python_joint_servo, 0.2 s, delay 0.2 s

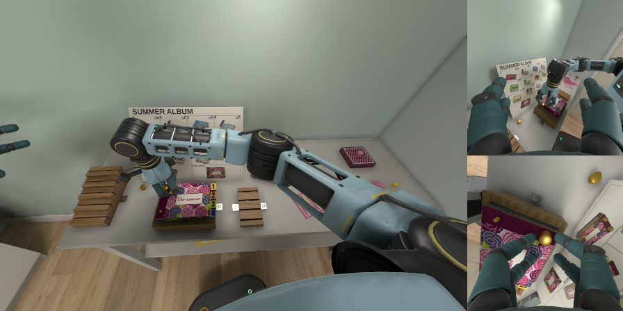R joints 74 -5 -77 69 66 -101 64, 467 72 90, 2 -9 -100, 99 11 1, 27, tips 18 -22 131, 19 22 131, -19 21 131, -19 -21 131. L joints 27 46 15 90 -57 96 -128, 473 303 339, 22 -97 -15, -93 -25 26, 112, tips 19 66 131, 19 -66 131, -19 -66 131, -19 66 131. Torso joints 667. Base. Head -20 49. Camera 127 -24 565, 62 -23 -75, -34 -94 0
right.servo_j([1.285, -0.079, -1.348, 1.199, 1.159, -1.760, 1.112])
right.gripper.move(0.027)
right.move_thumb(0.018, -0.022, 0.131)
right.move_index(0.019, 0.022, 0.131)
right.move_middle(-0.019, 0.021, 0.131)
right.move_ring(-0.019, -0.021, 0.131)
left.servo_j([0.480, 0.805, 0.263, 1.570, -1.002, 1.669, -2.229])
left.gripper.move(0.112)
left.move_thumb(0.019, 0.066, 0.131)
left.move_index(0.019, -0.066, 0.131)
left.move_middle(-0.019, -0.066, 0.131)
left.move_ring(-0.019, 0.066, 0.131)
torso.move(0.667)
base.move(0.000, 0.000, 0.000)
head.move(-0.350, 0.850)

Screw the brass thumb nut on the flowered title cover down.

right.servo_j([1.358, -0.054, -1.444, 1.213, 1.225, -1.617, 0.063])
right.move_middle(-0.019, 0.022, 0.131)
